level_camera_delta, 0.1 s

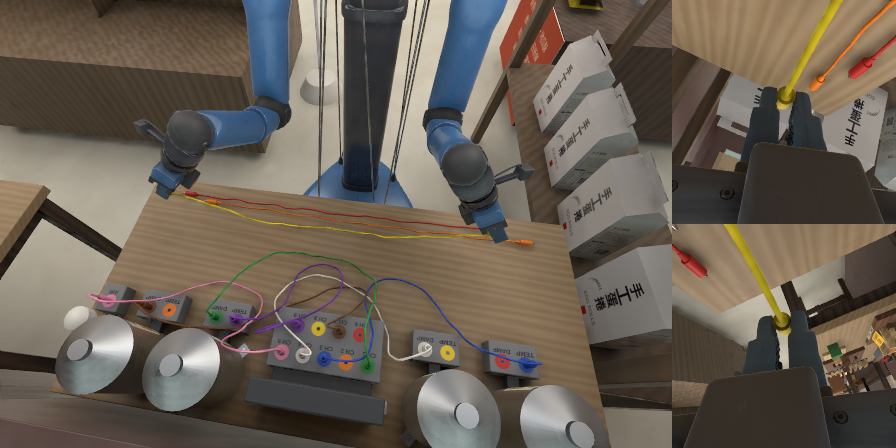R -401 595 419, -60 80 0, -28 -20 -94, 12. L 345 623 314, 57 80 -21, 3 24 97, 13. Base. Camera 1541, -1 88 48, 100 2 0

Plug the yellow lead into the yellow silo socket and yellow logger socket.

R531483477483502496488 L492478487487497509488 B500500500
